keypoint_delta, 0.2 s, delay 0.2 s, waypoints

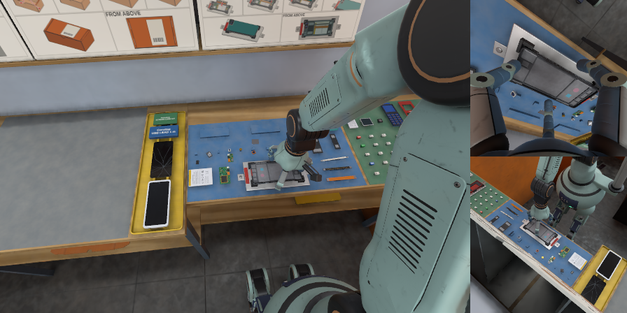R 157 624 336, -1 100 7, -99 0 -12, 98, tips 0 -57 146, 50 28 147, -49 28 147. Base. Camera 1488, 0 85 53, 100 0 0

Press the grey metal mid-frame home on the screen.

R466498491506500483497500481t500499500i500500500m500500500 B500500500
